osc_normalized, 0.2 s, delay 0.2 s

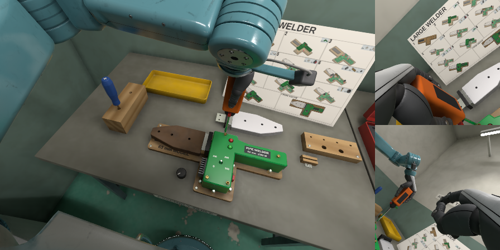R 378 -387 976, 45 68 -58, 32 49 81, 0, tips 33 78 94, 29 110 121, 5 40 64. L 490 -6 987, 2 -2 -100, -100 1 -2, 35, tips 13 -20 123, 24 -70 125, 6 -71 126. Base. Head 16 53. Camera 176 20 1264, 57 16 -80, 28 -96 0

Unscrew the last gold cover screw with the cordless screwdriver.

[0.000, 0.000, 0.000, 0.000, 0.000, 0.000, 1.00, 0.000, 0.000, 0.000, 0.000, 0.000, 0.000, 0.000, 0.000, 0.000, 0.060, 0.249, 0.043, 0.002, -0.004, -0.175, 0.58, 0.000, 0.000, 0.000, 0.000, 0.000, 0.000, 0.000, 0.000, 0.000, 0.000, 0.000, 0.000, 0.000, 0.000]
